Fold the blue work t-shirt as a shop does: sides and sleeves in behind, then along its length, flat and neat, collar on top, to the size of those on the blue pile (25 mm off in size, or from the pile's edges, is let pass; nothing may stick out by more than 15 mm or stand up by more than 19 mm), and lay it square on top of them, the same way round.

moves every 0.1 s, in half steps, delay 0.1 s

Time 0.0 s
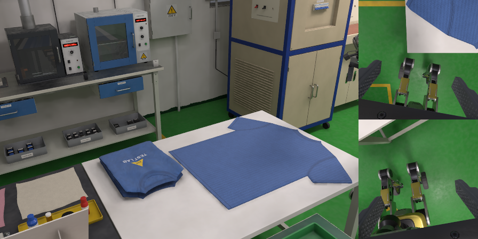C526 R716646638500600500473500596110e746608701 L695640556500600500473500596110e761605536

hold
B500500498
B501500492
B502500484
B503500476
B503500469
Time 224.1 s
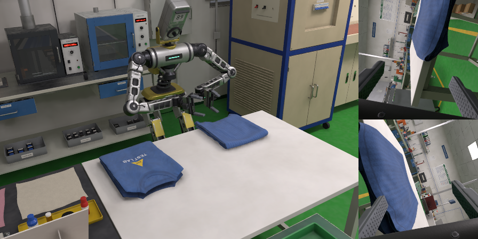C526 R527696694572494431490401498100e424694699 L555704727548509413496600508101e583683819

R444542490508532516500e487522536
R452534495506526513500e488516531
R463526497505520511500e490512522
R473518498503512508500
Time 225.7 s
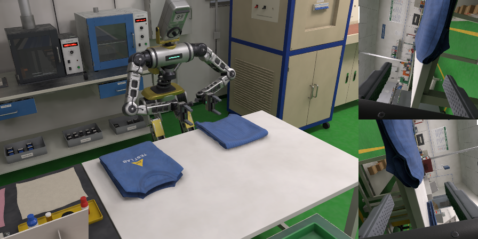C526 R512709690548499412500400501080e420700708 L557709722548499412501600499081e581686816

R509508485486500492500 L514520470486500492500
R512508481486500492500 L515518467485500491500
R513508480483500492500 L518516465483500492500
R514508477483500492500 L517516463483502492500
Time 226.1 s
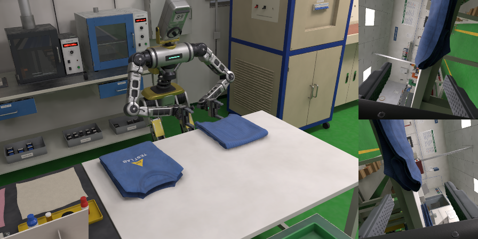C526 R514711686548487413494401511080e423700708 L560713715548487413507599489081e579690811

R513506475483500492500 L517512463483502492500
R515506472483500492500 L517510463483500492500
R517506471485500491500 L518508465486500492500
R517502471489500493500 L518504468490500495500
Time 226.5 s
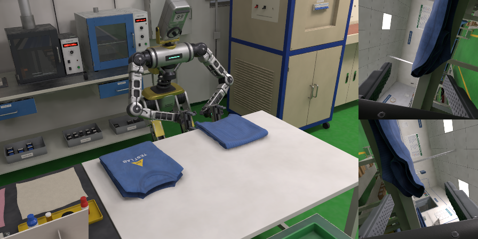C526 R517712681546473416487404524080e428700708 L564715707546472416513596476081e576694804

R514500473493500497500 L517502471492498495500
R512500474497500499500 L514500473
R513500475 L513500475500500500500
R512500478 L512500478
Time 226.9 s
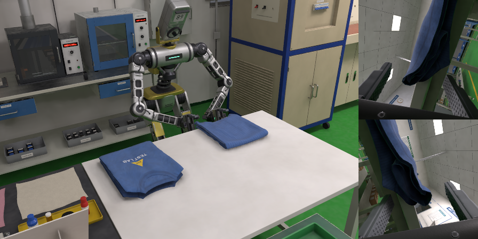C526 R521712674545466418484406530080e433700706 L568716700545465418517594470081e574695797

R511500479 L509500480e504496483
R506500487500500500500 L506500487
hold
hold
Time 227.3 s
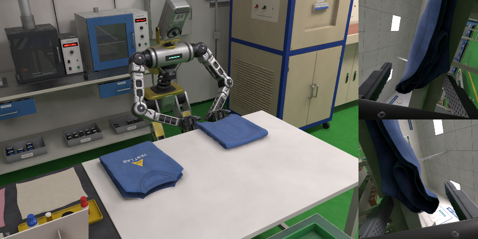C526 R523712671545466418483406530080e434699705 L570716697545466418517594470081e574695795

R500502500
hold
hold
hold
R500500500500500500497 L500500500500500500497
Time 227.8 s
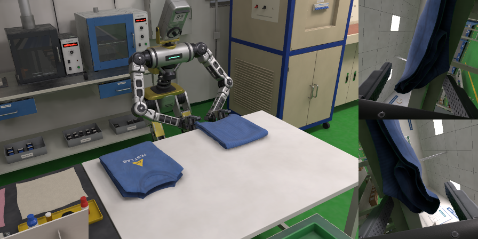C526 R523712671545466418484406530080e434699705 L570716697545466418516594470081e574695795

L500500500500500500496
R500500500500500500497 L500500500500500500497
hold
R500500500500500500497 L500500500500500500497
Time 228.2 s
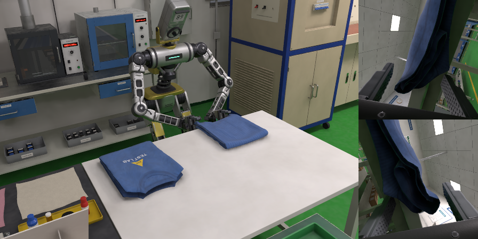C526 R523712671545466418484406530074e434699705 L570716697545466418516594470075e574695795

hold
R500500500500500500497 L500500500500500500497
hold
R500500500500500500497 L500500500500500500497
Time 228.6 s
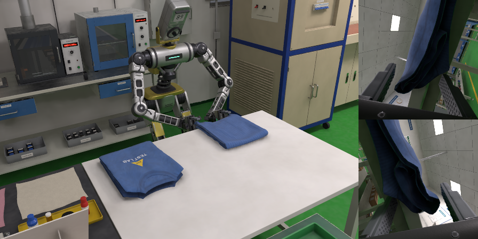C526 R523712671545466418484406530068e434699705 L570716697545466418516594470069e574695795

hold
R500500500500500500497 L500500500500500500497
hold
R500500500500500500497 L500500500500500500497
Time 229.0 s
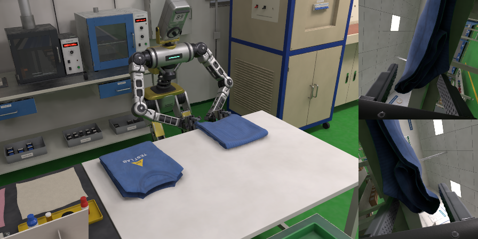C526 R523712671545466418484406530062e434699705 L570716697545466418516594470063e574695795

hold
R500500500500500500497 L500500500500500500497
hold
R500500500500500500497 L500500500500500500497
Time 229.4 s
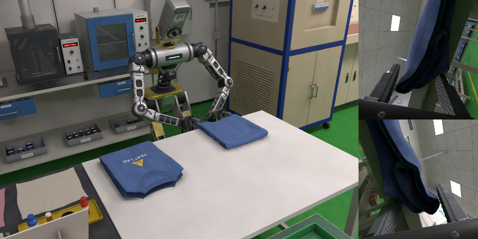C526 R523712671545466418484406530056e434699705 L570716697545466418516594470057e574695795

hold
R500500500500500500497 L500500500500500500497
hold
R500500500500500500497 L500500500500500500497
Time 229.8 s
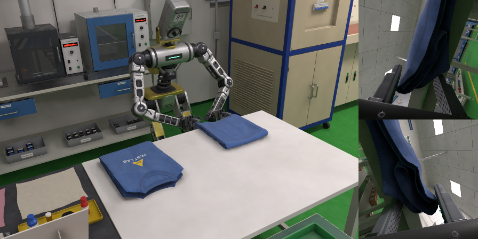C526 R523712671545466418484406530050e434699705 L570716697545466418516594470051e574695795

hold
R500500500500500500497 L500500500500500500497
hold
R500500500500500500497 L500500500500500500497
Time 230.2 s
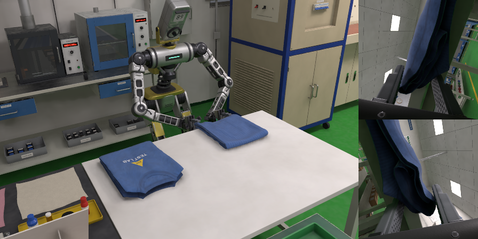C526 R523712671545466418484406530044e434699705 L570716697545466418516594470045e574695795

hold
R500500500500500500497 L500500500500500500497
hold
R500500500500500500497 L500500500500500500497
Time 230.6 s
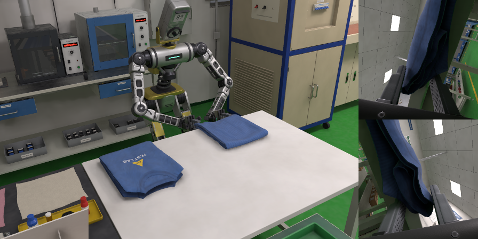C526 R523712671545466418484406530038e434699705 L570716697545466418516594470039e574695795

hold
R500500500500500500497 L500500500500500500497
hold
hold
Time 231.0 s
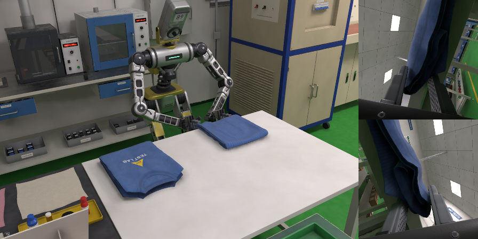C526 R523712671545466418484406530032e434699705 L570716697545466418517594470033e574695795

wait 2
L500498500
R502500499500500500503
L502498499
R501498497500500500497 L501496497
L501496497
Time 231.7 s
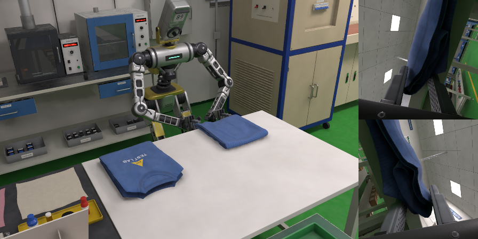C526 R523712671545466418484406530035e434699705 L570716697545466418517594470033e574695795

hold
L502498499
R502500499 L501496497
L501496497
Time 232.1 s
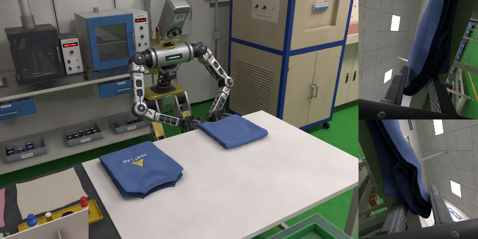C526 R523712671545466418484406530032e434699705 L570715696545466418517594470033e575695795

R501498497
R501498497500500500503 L500496500
L502496499
L501496497
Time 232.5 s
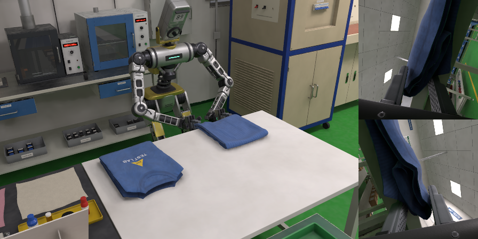C526 R523712670545466418484406530035e434699705 L570714696545466418516594470033e575694795

R502500499500500500497
L499498498
L502498499
L502496499
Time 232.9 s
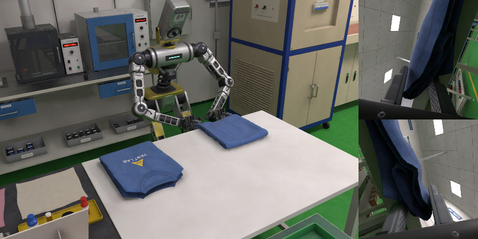C526 R523712670545466418484406530032e435699705 L570714696545466418516594470033e575694795

R501500497 L502496499
hold
R501498497500500500503 L501498497
L501496497
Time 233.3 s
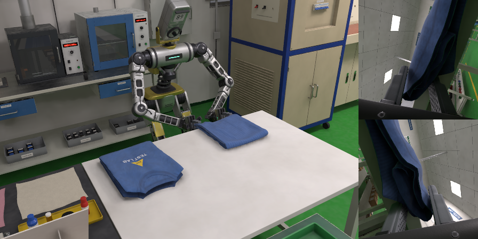C526 R523712669545466418484406530032e435699705 L571713695545466418516594470033e575694795

hold
R500500500498500501497 L502498499
R502500499 L502496499
hold
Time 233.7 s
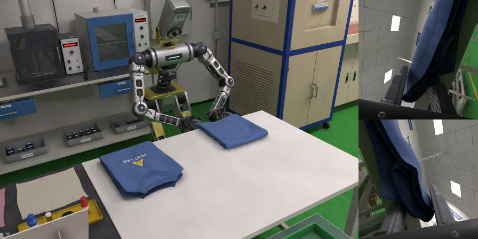C526 R524712669545466418484406530032e435699705 L571713695545466417516594470033e575694795

L502496499
hold
hold
R500500500500500500503
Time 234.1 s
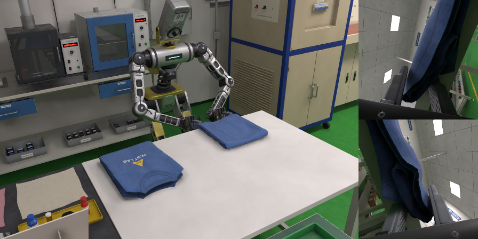C526 R524712669545466418484406531032e435699705 L571712695545466417516594471033e576694795

hold
hold
R499500498500500500497
hold
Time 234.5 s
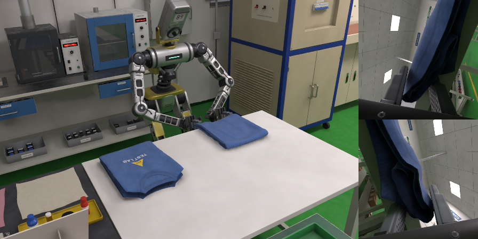C526 R524712669545466418484406531035e435699705 L571712695545466417516594471033e576694795

hold
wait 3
R500500500500500500494 L501498497497500499494
hold
R500500500500500500494 L501498497500500500494
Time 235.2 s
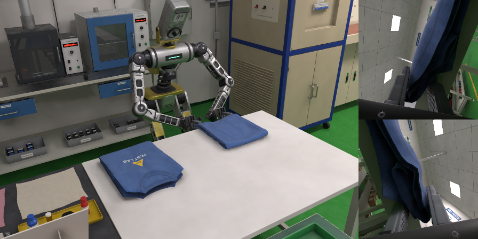C526 R524712669545466418484406531026e435699705 L571712695545465418517594470027e575694795

hold
R500500500500500500494 L500502500500500500494
hold
R500500500500500500495 L500502500500500500495
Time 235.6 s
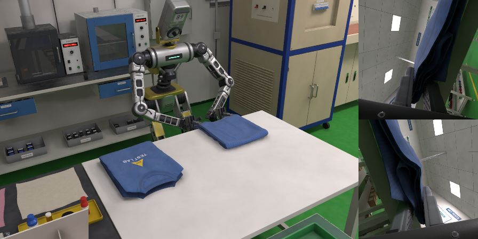C526 R524712669545466418484406531015e435699705 L571712695545466418517594470015e576694794

L498500501
R500500500500500500497 L498500501500500500497
hold
R500500500500500500497 L500500500500500500497
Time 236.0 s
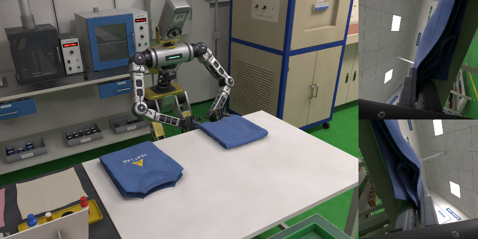C526 R524712669545466418484406531008e435699705 L571712695545466418517594470008e575694795

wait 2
L502500499
R502500499
hold
R502502499
L501500497
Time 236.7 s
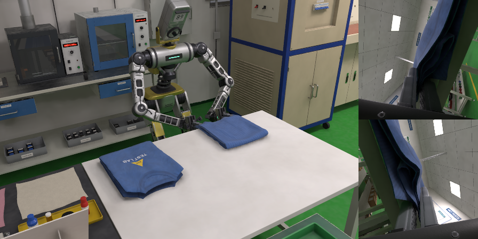C526 R524712669545466418484406530007e435699705 L571712695545466418516594470007e575694794

R500502500502500499500
R501500497
R501500497
L502502499
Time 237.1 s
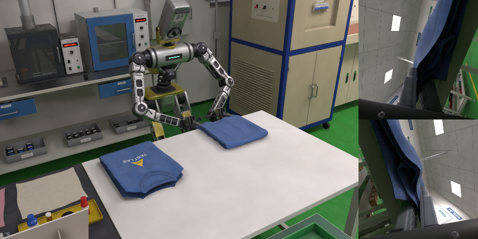C526 R524712669545466418484406530007e435699705 L571712694545466418516594470007e575694794

R500502500
R502502499
L499500498
hold
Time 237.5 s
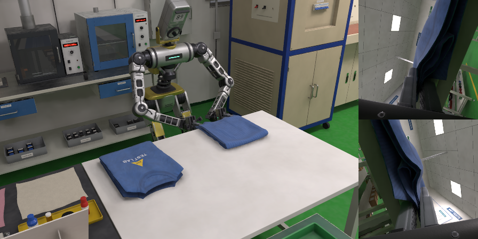C526 R524712668545466418484406530007e435699705 L571712694545466418516594470007e575694794

hold
hold
R499490498504500502500e495494489 L502488499504500502500
R499480498509500504500 L502478499508500505500
R501472497510500505500 L501470497510500505500
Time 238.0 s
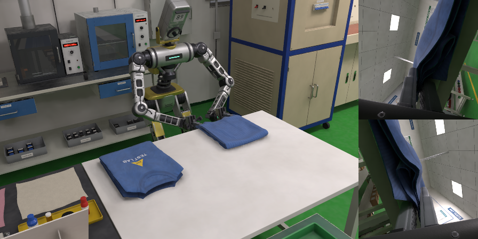C526 R524711668546468417485405528007e435698704 L571711694546468417515595472007e576694795

R501472497510500505500 L501470497511500507500
R501470494512500504500 L502470496513500506500
R503468493513500506500 L506468494513500506500
R505464490514500508500 L508466490514500508500
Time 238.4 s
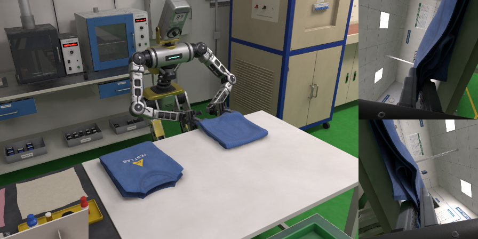C526 R524705667547477415488403519007e431696701 L572704693547477415511597480007e580691798

R505462485514500508500 L508464486514500508500
R507460484514500508500 L508460486514500508500
R507458484514500508500 L508458486514500508500e525474494
R508456483516500507500 L508456486517502508500
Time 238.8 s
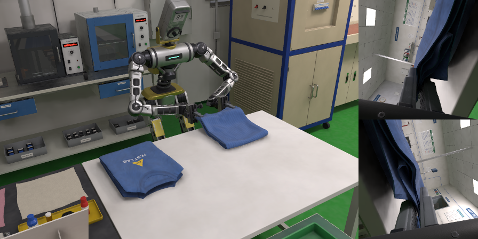C526 R526696664548489413495401509007e429694698 L574696691548489413505599490007e583687799

R508454483516500507500e506480475 L508452483516500507500
R507450484514500508500 L507450481514500508500
R506446482514500508500 L506448482515500509500
R506446482517500508500 L507444484515500509500
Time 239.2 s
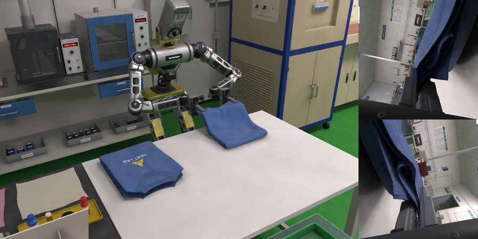C526 R527686661548502412500400498007e430690694 L575686687548502412499600502007e588681796

R504444483517500508500 L505444485514500508500
R501442483514500508500 L504442483514500508500
R500440481514500508500 L500440481514500508500
R497438483514500508500e517464471 L497440483514500508500
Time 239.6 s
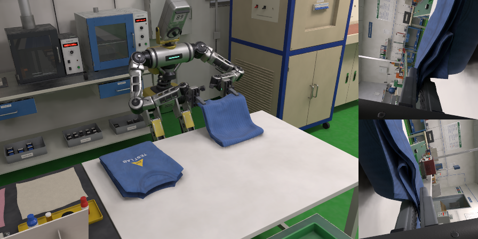C526 R528674657548515413507401487007e434685689 L576674683547514413493599512007e591676791

R493438485513500506500e515462472 L494440487514500508500
R490440487513500506500 L492440491513500506500
R488440491510500505500 L489440493510500505500
R485440495509500504500 L486440492509500506500e503466456
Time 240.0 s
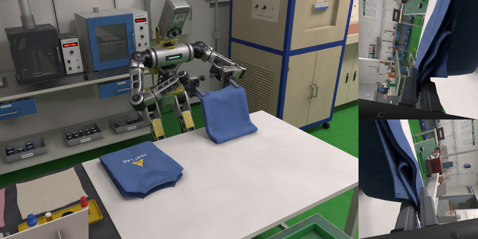C526 R527661654547525416512403478007e437678683 L575661681546525415488597522007e593670782

R482442494509500504500 L484442493508500505500
R484444493508500505500 L485444495509500504500
R484446493508502505500 L485446495509500504500
R484448493508502505500 L485448495508500505500
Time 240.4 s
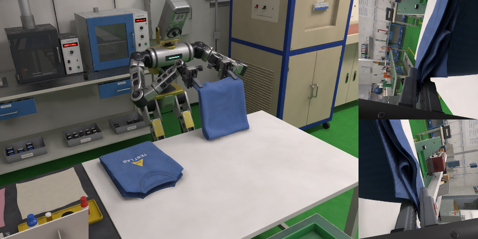C526 R523649653546532417515405472007e440671679 L572649679545532417485595528007e593663772

R483452496508500505500 L485450495507500503500
R485454498507500503500 L486454497507500503500
R486456500506500501500 L488456500505498504500
R487458498504500502500 L487460501504498502500
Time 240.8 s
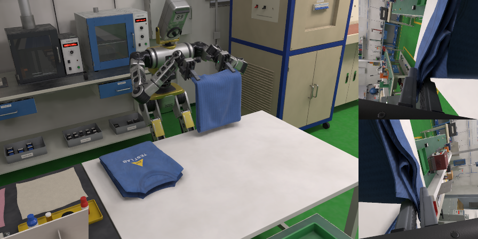C526 R520638652545537419517407467007e443665677 L568638679544537418482593533007e592656764

R487460501504500502500 L487460501504500502500
R487464501504500502500 L488462503504500502500
R488466503504500502500 L489466505504500502500
R488468503504502502500 L489468505504500502500
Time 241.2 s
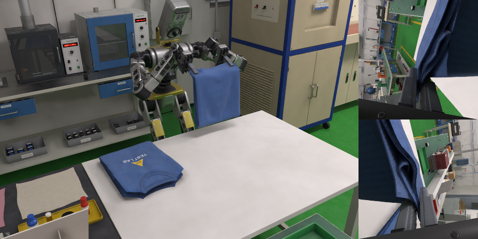C526 R517630652545540420519408465007e445659675 L566630679544540420480592535007e590650758

R489470505504502502500 L489468505504500502500
R489470505504500502500 L489470505504500502500
R490472504 L489474502
R494482501503500501500 L494482501
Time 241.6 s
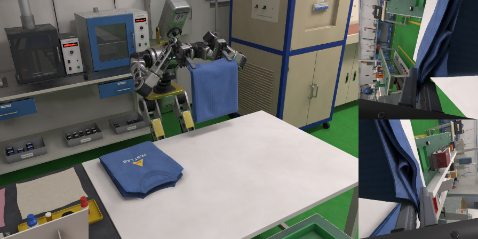C526 R515624653544543421521410463007e447654674 L563624680543543421479590538007e588645754

hold
hold
hold
hold
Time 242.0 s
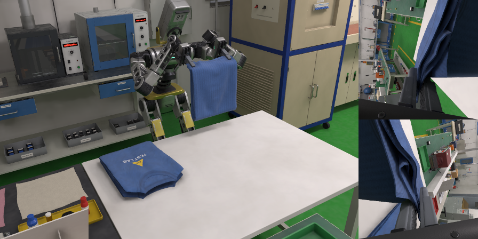C526 R514622653544544421521410462007e448652673 L563622680543543421479590538007e587643753

hold
hold
hold
hold
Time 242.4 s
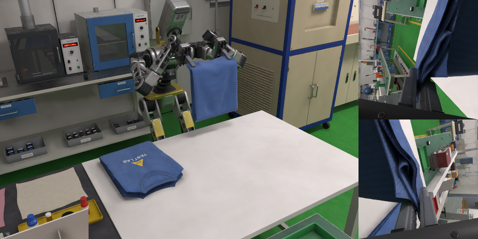C526 R514622653544543421521410462007e448652673 L563622680543543421479590537007e587643753

hold
hold
hold
hold
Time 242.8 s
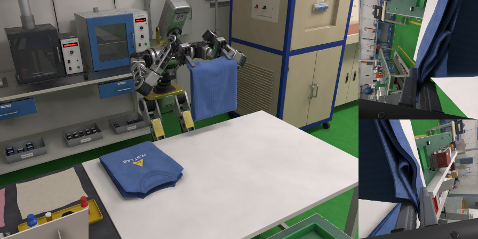C526 R514622653544543421521410462007e448652673 L563622680543543421479590538007e587644753

hold
hold
hold
hold
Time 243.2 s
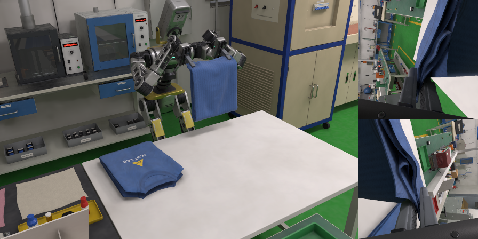C526 R514622653544543421521410462007e448652673 L563622680543543421479590537007e587644753

hold
R495500508503500501500e493492497 L497500507504500502500e504488502
R492500514504500502500e491482494 L493500516507500503500e504480507
R489498521505500504500e486470492 L489498521508500502500e506480501
R489500523508500505500e479458489 L489500523508500502500e503480505
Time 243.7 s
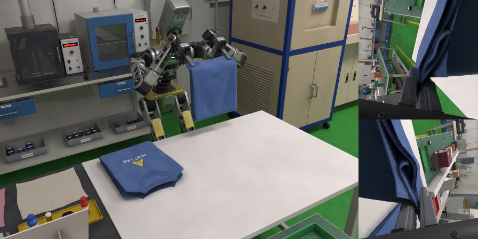C526 R513622655543545422521411461007e447650673 L562622681543545422478589540007e588641753

R486500527510500505500e469446488 L486500527509500504500e506474506
R486500530510500505500e466438491 L484500531510500505500e509470506
R482498532510500505500e468438494 L482500532510500505500e506464510
R482500532510500505500e470446497 L482500532510500505500e505464508
